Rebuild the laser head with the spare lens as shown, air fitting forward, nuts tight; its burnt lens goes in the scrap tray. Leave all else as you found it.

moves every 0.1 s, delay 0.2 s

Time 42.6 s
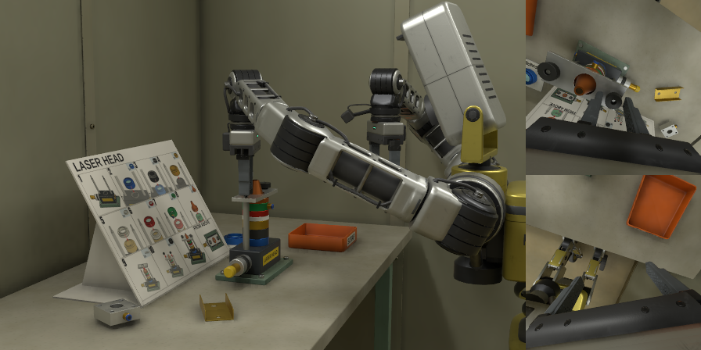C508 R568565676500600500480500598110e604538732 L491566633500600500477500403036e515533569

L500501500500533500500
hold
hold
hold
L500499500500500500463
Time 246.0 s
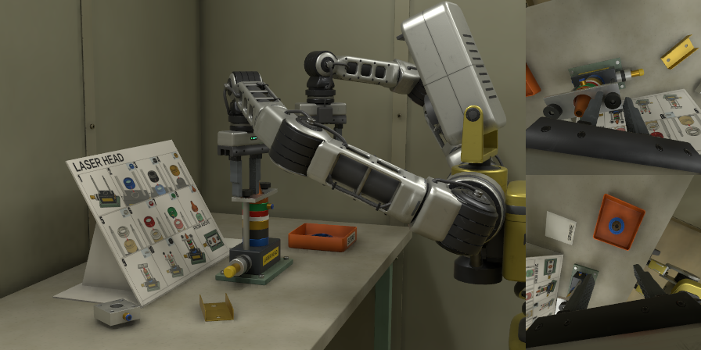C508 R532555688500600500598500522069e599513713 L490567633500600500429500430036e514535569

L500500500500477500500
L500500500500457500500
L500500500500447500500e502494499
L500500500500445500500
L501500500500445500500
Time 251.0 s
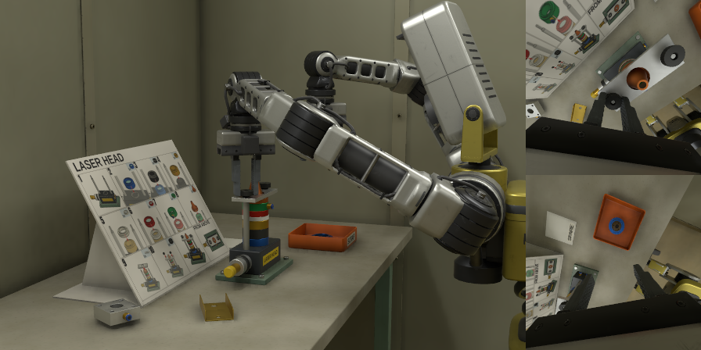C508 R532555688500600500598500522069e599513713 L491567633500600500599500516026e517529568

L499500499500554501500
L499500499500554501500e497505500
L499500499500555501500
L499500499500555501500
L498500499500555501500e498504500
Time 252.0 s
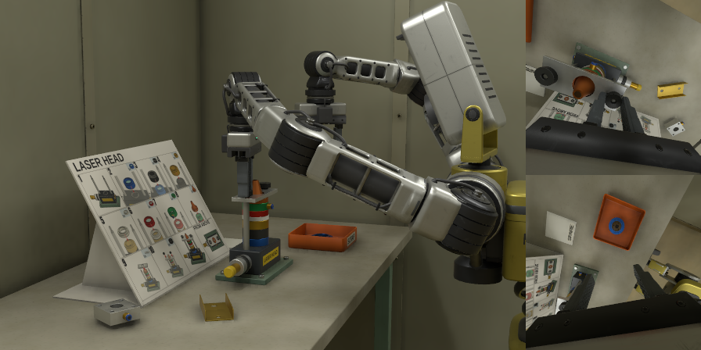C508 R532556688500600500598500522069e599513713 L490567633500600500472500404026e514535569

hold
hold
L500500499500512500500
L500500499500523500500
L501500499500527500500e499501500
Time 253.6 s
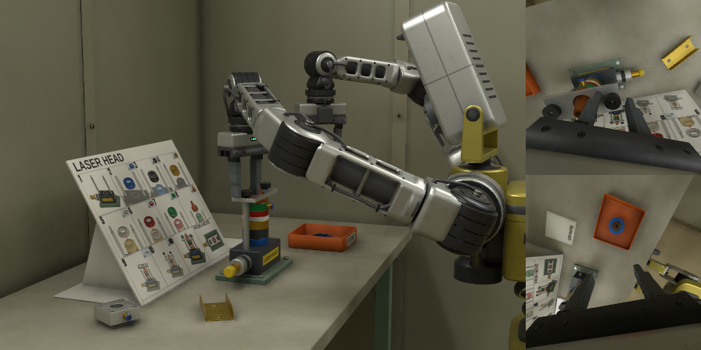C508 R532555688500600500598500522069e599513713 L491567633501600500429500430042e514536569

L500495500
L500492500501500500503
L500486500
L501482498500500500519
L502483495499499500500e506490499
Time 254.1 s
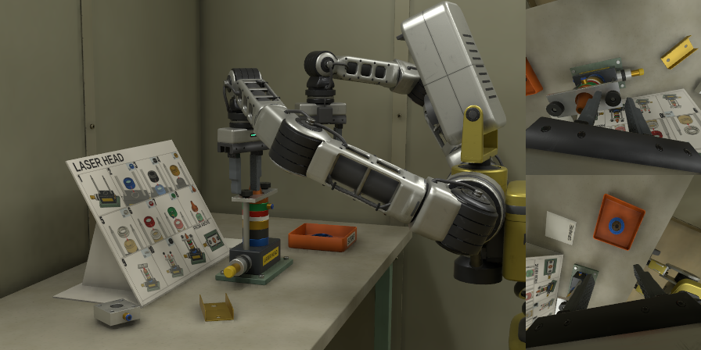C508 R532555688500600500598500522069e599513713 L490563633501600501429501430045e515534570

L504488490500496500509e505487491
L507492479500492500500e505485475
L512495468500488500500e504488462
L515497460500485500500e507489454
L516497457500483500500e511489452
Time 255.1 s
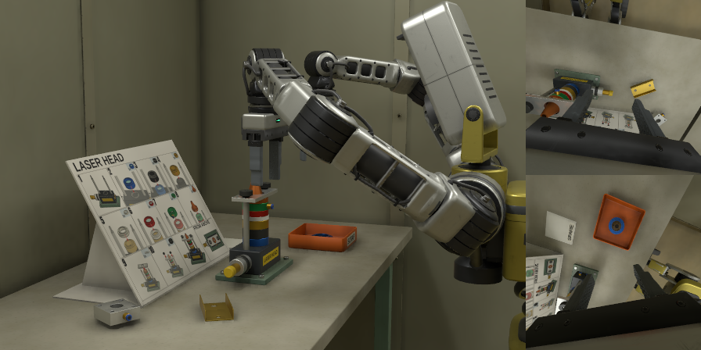C508 R532555688500600500598500522069e599513713 L501556604500600501460501408070e522525541

hold
L500500500500500499500
hold
hold
hold
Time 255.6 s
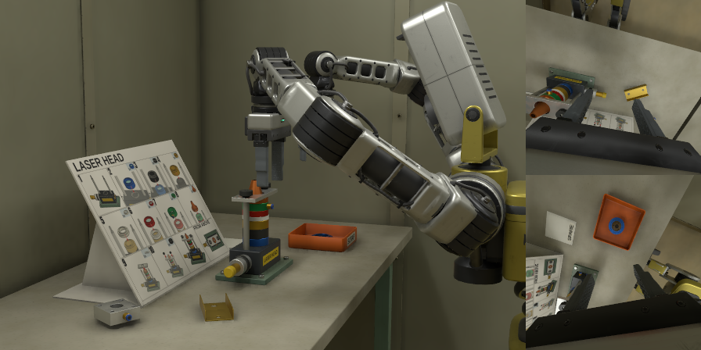C508 R532555688500600500598500522069e599513713 L503555601500600500465500406070e523525536

hold
hold
hold
hold
hold
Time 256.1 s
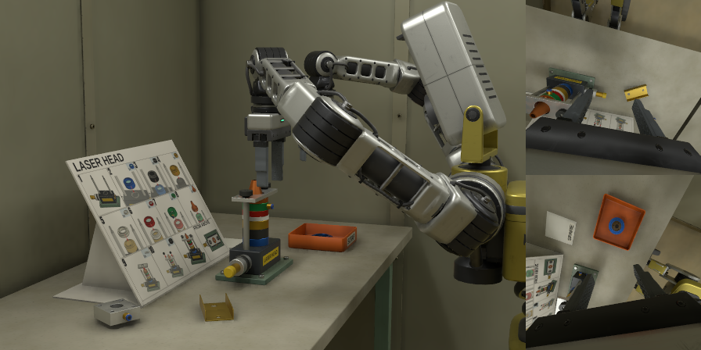C508 R532555688500600500598500522069e599513713 L502555601500600500465500406070e523525536

hold
hold
hold
hold
hold
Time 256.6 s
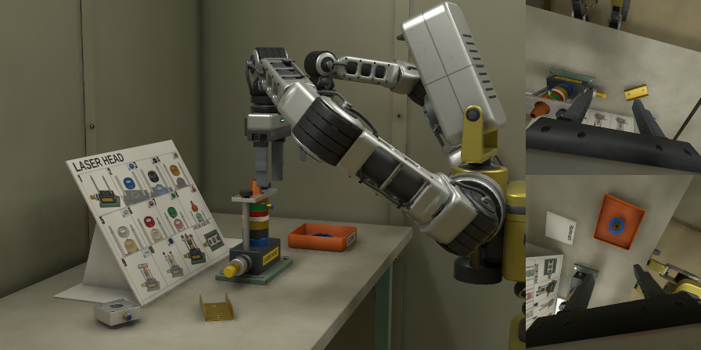C508 R532555688500600500598500522069e599513713 L502555601500600500465500406070e523525536

done
